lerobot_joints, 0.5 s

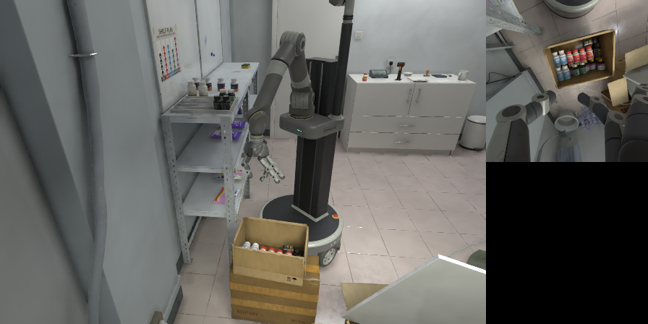R joints -29 31 -11 113 7 37 -116, 555 188 876, 9 8 -99, -38 92 4, 40, tips 0 -33 176, 30 122 160, 0 30 178, -30 124 157. Torso joints 739. Base. Camera 1325 1140 1577, -53 -72 -46, -80 60 -3
{"j1.pos": -28.9, "j2.pos": 30.7, "j3.pos": -11.4, "j4.pos": 112.6, "j5.pos": 7.2, "j6.pos": 36.8, "j7.pos": -115.9, "grip.pos": 26, "thumb_x.pos": 0.0, "thumb_y.pos": -32.6, "thumb_z.pos": 175.8, "index_x.pos": 30.3, "index_y.pos": 121.8, "index_z.pos": 159.6, "middle_x.pos": 0.0, "middle_y.pos": 30.3, "middle_z.pos": 178.1, "ring_x.pos": -30.3, "ring_y.pos": 124.4, "ring_z.pos": 156.8, "t1.pos": 739.4, "forward.pos": 0.0, "left.pos": 0.0, "turn_left.pos": 0.0}

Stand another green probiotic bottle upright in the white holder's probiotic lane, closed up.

{"j1.pos": -26.7, "j2.pos": 49.6, "j3.pos": -3.1, "j4.pos": 106.0, "j5.pos": 12.6, "j6.pos": 18.9, "j7.pos": -117.9, "grip.pos": 26, "thumb_x.pos": 0.0, "thumb_y.pos": -33.2, "thumb_z.pos": 175.7, "index_x.pos": 30.3, "index_y.pos": 125.6, "index_z.pos": 155.9, "middle_x.pos": 0.0, "middle_y.pos": 29.7, "middle_z.pos": 178.0, "ring_x.pos": -30.3, "ring_y.pos": 124.0, "ring_z.pos": 157.4, "t1.pos": 739.4, "forward.pos": 0.0, "left.pos": 0.0, "turn_left.pos": 0.0}
